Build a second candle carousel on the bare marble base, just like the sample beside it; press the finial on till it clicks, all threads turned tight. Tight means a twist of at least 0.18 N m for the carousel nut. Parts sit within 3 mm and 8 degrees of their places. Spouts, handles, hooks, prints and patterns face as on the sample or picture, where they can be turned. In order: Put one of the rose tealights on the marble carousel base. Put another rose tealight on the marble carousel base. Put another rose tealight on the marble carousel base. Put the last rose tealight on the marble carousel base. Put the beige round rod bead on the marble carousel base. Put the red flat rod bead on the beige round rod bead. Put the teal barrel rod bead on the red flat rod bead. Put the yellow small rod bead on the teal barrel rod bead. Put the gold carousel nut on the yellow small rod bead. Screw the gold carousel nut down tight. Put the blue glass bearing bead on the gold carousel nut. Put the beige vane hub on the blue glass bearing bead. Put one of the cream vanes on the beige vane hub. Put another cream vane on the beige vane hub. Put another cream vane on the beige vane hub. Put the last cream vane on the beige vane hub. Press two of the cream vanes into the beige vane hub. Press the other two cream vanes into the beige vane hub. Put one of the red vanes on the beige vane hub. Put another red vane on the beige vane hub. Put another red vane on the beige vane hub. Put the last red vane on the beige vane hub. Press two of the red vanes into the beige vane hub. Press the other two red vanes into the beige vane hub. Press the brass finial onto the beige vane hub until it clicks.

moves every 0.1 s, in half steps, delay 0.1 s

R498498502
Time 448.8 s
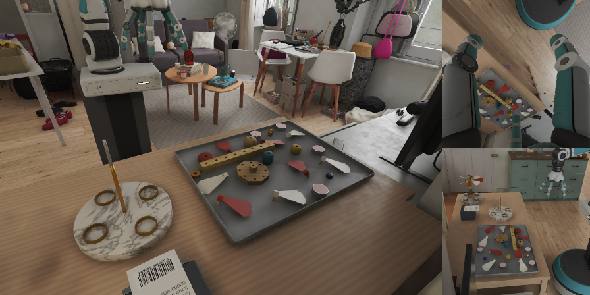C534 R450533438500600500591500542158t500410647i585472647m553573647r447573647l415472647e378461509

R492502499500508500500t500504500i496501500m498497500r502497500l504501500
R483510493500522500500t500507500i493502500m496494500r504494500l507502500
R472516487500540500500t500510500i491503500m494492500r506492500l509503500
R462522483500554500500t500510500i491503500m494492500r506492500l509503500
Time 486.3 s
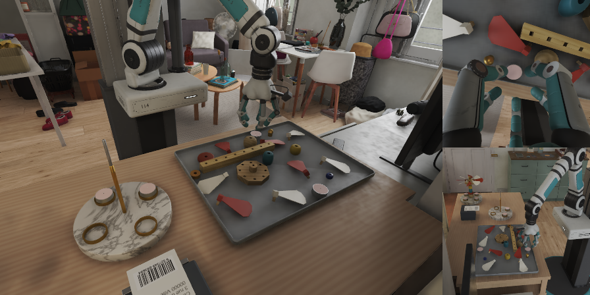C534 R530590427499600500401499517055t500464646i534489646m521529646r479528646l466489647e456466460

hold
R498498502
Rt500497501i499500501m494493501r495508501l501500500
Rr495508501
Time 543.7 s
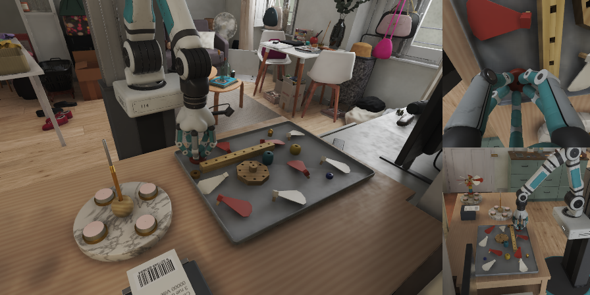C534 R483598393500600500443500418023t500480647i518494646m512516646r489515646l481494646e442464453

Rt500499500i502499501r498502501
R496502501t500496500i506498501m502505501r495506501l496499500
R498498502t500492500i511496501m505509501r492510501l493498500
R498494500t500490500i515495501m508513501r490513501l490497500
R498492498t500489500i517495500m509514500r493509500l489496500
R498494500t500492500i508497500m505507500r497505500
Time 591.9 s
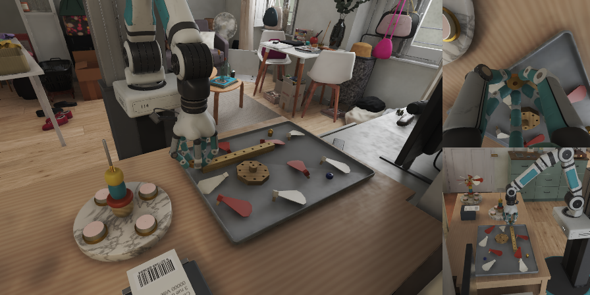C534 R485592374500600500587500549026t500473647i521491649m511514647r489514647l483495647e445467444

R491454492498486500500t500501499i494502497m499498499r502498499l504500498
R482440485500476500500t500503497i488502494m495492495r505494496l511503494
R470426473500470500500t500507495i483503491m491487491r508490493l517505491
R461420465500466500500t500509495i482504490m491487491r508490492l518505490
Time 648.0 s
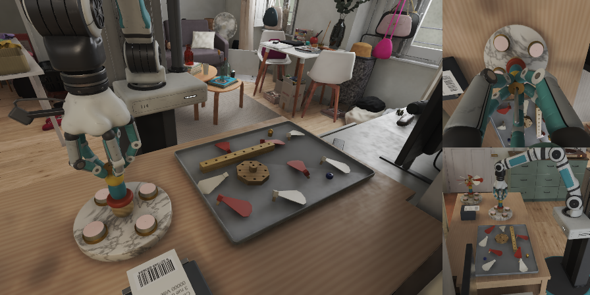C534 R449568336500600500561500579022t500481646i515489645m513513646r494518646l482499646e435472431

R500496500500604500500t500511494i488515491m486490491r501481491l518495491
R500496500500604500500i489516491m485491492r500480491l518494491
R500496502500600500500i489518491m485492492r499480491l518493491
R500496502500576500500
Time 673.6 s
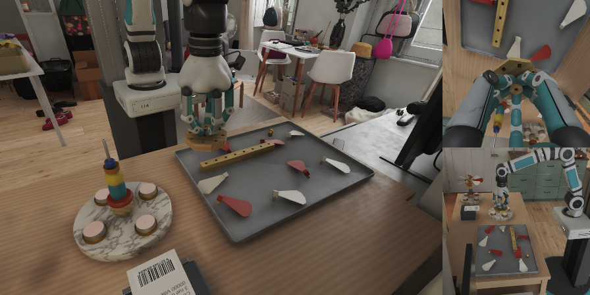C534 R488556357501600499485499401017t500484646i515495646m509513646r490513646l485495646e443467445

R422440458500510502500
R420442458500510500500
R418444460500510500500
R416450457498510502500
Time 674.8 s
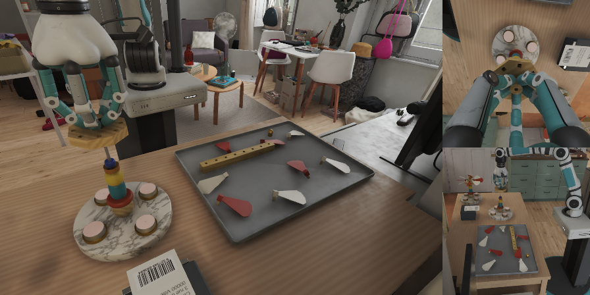C534 R449543336500600498468498405017t500484646i515495646m509513646r490513646l485495646e434469437

hold
hold
R500502502t500510494m493487492l512505493
R502506502502500500500
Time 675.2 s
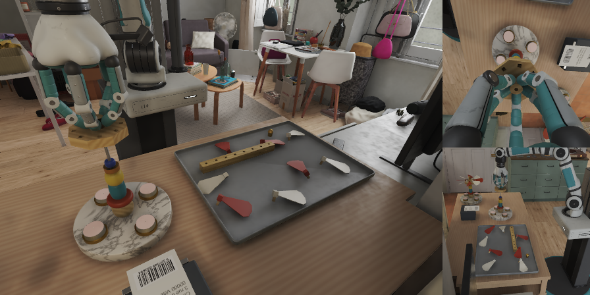C534 R449544336500600498468498405017t500484646i515495646m509513646r490513646l485495646e434469437

R502510502
R500510500502500500500
R498508502
R498508502
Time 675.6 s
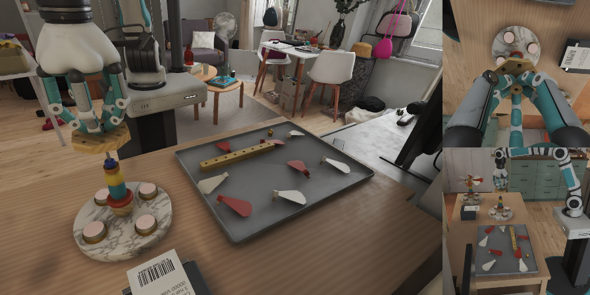C534 R449546336500600500468500405017t500484646i515495646m509513646r490513646l485495646e434469436

R498510502
R500510502
R500510502
R498510502
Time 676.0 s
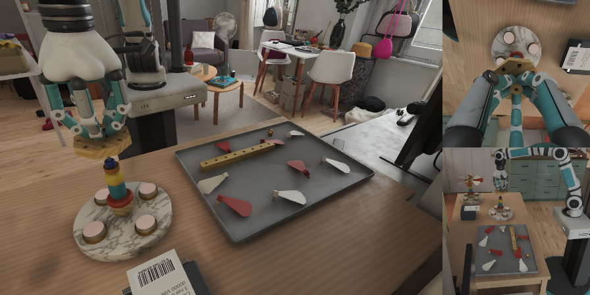C534 R449548336500600500468500405017t500484646i515495646m509513646r490514646l485495646e434469436

R498510502
R498508502
R500508502i489504494r506487492
R500510502
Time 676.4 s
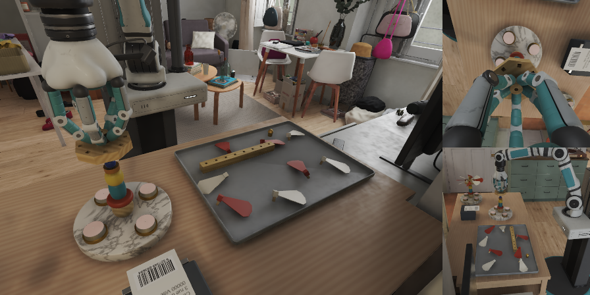C534 R449551336500600500468500405017t500484646i515495646m509513646r490513646l485495646e434470435

R498510502
R498508502
R500508502
R500510502
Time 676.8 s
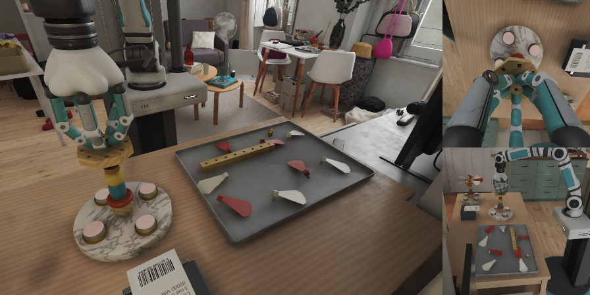C534 R449553336500600500468500405017t500484646i515495646m509513646r490513646l485495646e434470435

R498510502
R498508502
R498508502
R500506502
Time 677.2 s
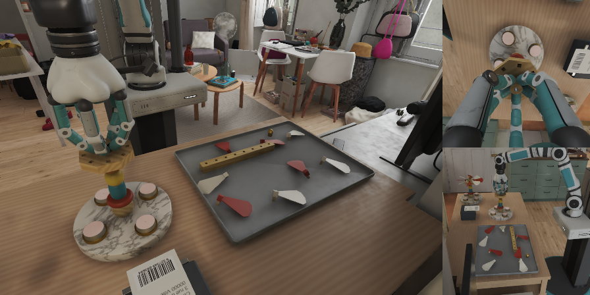C534 R449556336500600500468500405017t500484646i515495646m509513646r490513646l485495646e434470434

hold
hold
R498498502
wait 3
R500498502
hold
hold
R500498502
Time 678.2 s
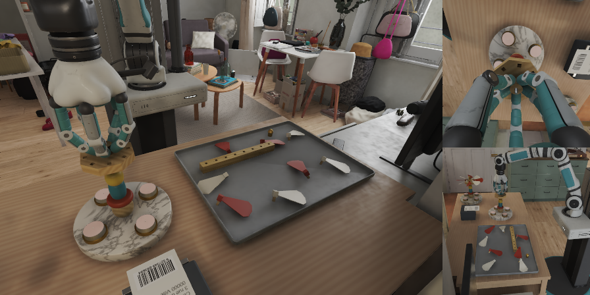C534 R449557336500600500468500405017t500484646i515495646m509513646r490513646l485495646e434470434

Rt500511493l512504493
Rt500508495i492503495m495490494r505490494l509503495
Rt500503499i497501499m498497499r502497499l503501499
Rt500500501i501500500m500501500r500501500l499500500
Rt500499500
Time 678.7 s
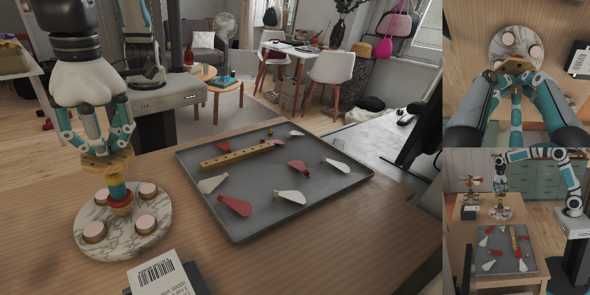C534 R449557336500600500468500405018t500483646i515495646m510514646r490514646l485494646e434470434

Rm501500499r499500499l499500499
Rt500499499i501500499m501500499r499500499
Rt500497500i503499500m502502500r498502500l497499500
Rt500493500i508497500m504506500r496506500l493498500
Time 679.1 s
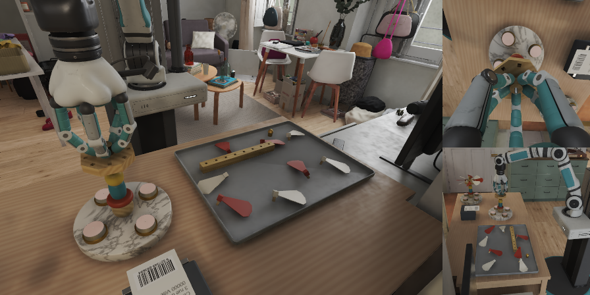C534 R449557336500600500468500405021t500481646i517494646m511515646r489515646l483494646e434470434

Rt500490501i510497501m506508501r494508501l490497501
Rt500488501i512496501m507510501r493510501l488497501
Rt500488501i512496501m507510501r493510501l488496501
Rt500490500i511497500m507509500r494509500l489497500
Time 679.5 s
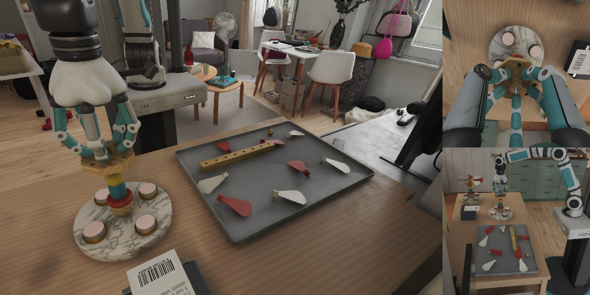C534 R449557336500600500468500405044t500469647i528491647m517524647r482524647l472491647e434470434

Rr496506500
hold
Rl498499500
hold
R498494502
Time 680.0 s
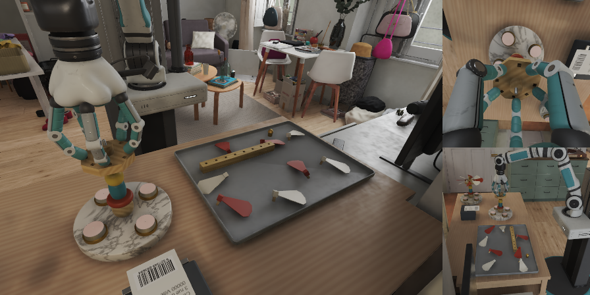C534 R449557336500600500468500405061t500461647i537488647m523531647r477531647l463488646e434470434

R498472502
R502450502
R511446508500508500500
R526452515502516500500
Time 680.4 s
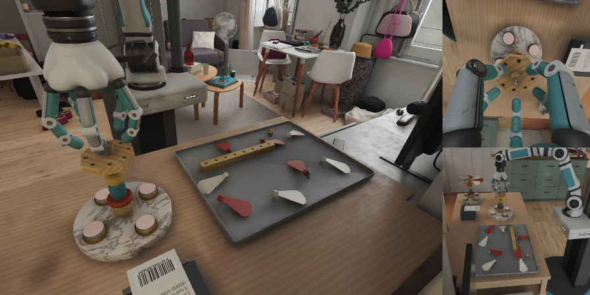C534 R450549336500600500467500406062t500461647i537488647m523531647r477531647l463488646e434469435

R555466525502522500500
R579480536502526500500
R590496542502528502500
R594508542502530502500
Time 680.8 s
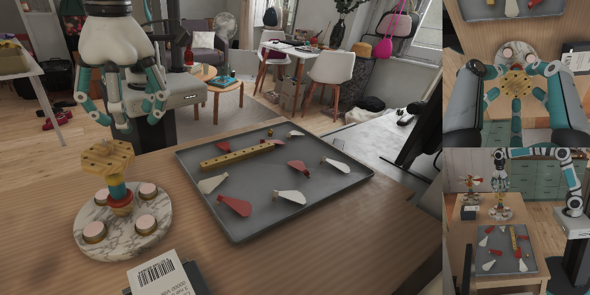C534 R466544344499600501448500415062t500461647i537488647m523531647r477531647l463488646e438468440

R596516545502532500500
R596520545502532500500
R594522544502532500500
R592524542502532502500
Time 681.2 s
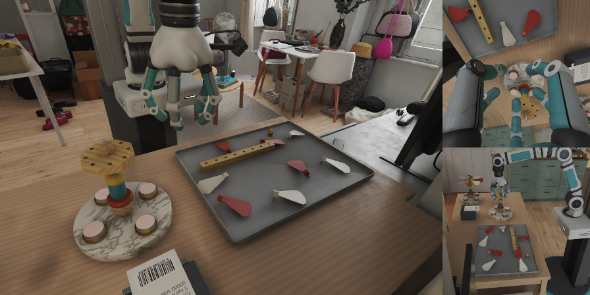C534 R485547352498600503431500428062t500461647i537488647m523531647r477531647l463488646e443468441

R592528542502532502500
R592530542502532500500
R592530542500530500500
R592530542500530502500
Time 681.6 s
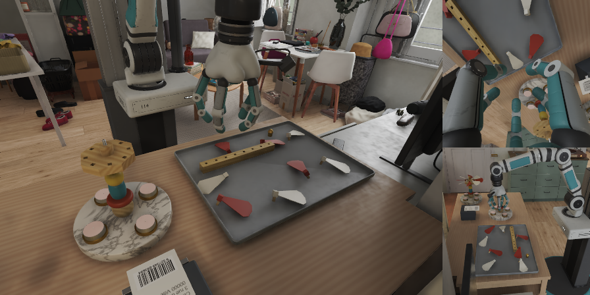C534 R506554361496600505416500446062t500461647i537488647m523531647r477531647l463488646e450470440

R590534544502532502500
R590534542502532500500
R591534540502532500500
R589536539500532502500
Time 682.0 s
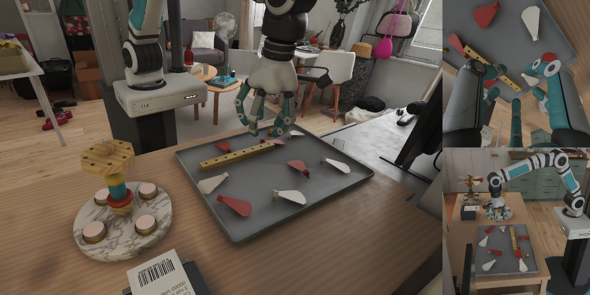C534 R527562371496600506405498468062t500461647i537488647m523531647r477531647l463488646e460474439

R588538541500530502500
R588536541500530502500
R589538539502532502500
R589540537502532502500
